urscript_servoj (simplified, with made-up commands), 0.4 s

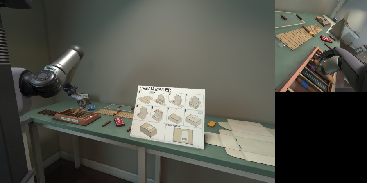R joints 129 18 24 105 110 76 0, 452 -216 85, 19 -11 -98, -50 -87 0, 11, tips 13 27 104, 20 51 105, 5 51 105, -8 36 48. Torso joints 792. Base. Camera -616 -473 411, 97 -14 -20, -14 -99 1
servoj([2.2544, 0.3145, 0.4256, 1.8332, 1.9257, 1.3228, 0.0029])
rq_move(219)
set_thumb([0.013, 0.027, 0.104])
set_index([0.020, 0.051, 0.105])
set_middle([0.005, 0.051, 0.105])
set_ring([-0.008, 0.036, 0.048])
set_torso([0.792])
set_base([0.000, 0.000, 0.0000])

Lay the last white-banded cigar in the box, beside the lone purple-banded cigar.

servoj([2.2074, 0.3079, 0.4199, 1.8145, 1.9128, 1.2983, 0.0140])
rq_move(255)
set_thumb([0.013, 0.034, 0.103])
set_index([0.020, 0.047, 0.105])
set_middle([0.005, 0.048, 0.104])
set_base([0.000, 0.000, -0.0001])
